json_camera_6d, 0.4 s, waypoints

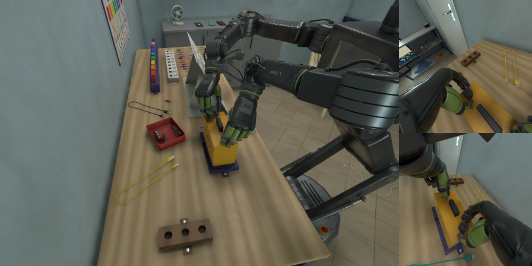R 57 -78 724, 25 84 48, -62 52 -58, 33, tips 15 23 124, 24 70 125, 6 71 126, -10 40 66, -22 39 59. L 84 12 625, -29 67 68, 16 -66 73, 32, tips 15 -23 124, 23 -70 126, 7 -70 125, -10 -40 66, -22 -40 59. Base. Camera 566, 0 -74 -67
{"right": {"position": [0.057, -0.078, 0.724], "rotation": [0.742, 0.150, -0.653, -0.620, 0.524, -0.584], "gripper": 0.033, "thumb": [0.015, 0.023, 0.124], "index": [0.024, 0.070, 0.125], "middle": [0.006, 0.071, 0.126], "ring": [-0.010, 0.040, 0.066], "little": [-0.022, 0.039, 0.059]}, "left": {"position": [0.084, 0.012, 0.625], "rotation": [-0.943, -0.322, -0.083, 0.162, -0.664, 0.730], "gripper": 0.032, "thumb": [0.015, -0.023, 0.124], "index": [0.023, -0.070, 0.126], "middle": [0.007, -0.070, 0.125], "ring": [-0.010, -0.040, 0.066], "little": [-0.022, -0.040, 0.059]}, "base": [0.000, 0.000, 0.000]}

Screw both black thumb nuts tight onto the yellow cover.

{"right": {"position": [0.058, -0.078, 0.725], "rotation": [0.741, 0.151, -0.654, -0.621, 0.523, -0.584], "gripper": 0.023, "thumb": [0.015, 0.028, 0.124], "index": [0.024, 0.066, 0.125], "middle": [0.006, 0.065, 0.126], "ring": [-0.010, 0.040, 0.065], "little": [-0.021, 0.040, 0.059]}, "left": {"position": [0.084, 0.012, 0.625], "rotation": [-0.943, -0.323, -0.076, 0.168, -0.664, 0.729], "gripper": 0.020, "thumb": [0.015, -0.029, 0.124], "index": [0.023, -0.063, 0.126], "middle": [0.007, -0.064, 0.125], "ring": [-0.010, -0.040, 0.065], "little": [-0.022, -0.040, 0.059]}, "base": [0.000, 0.000, 0.000]}
